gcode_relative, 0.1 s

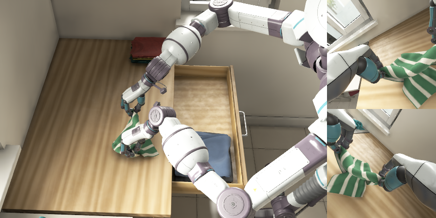R 798 -167 254, 2 1 -100, 97 24 2, 0, tips 22 53 151, 33 68 154, 5 64 152. L 792 39 234, 2 0 -100, -98 -21 -2, 0, tips 21 -50 151, 28 -69 154, 6 -65 152. Base. Camera 682 1061 1618, -1 -67 -74, -100 1 1

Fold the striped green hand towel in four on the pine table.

T1 G91 G1 X0.4 Y0.2 Z8.7 A0.0 B-0.5 C-0.2 S0.0
T2 G91 G1 X0.1 Y-0.2 Z8.1 A0.1 B-0.4 C-0.5 S0.0
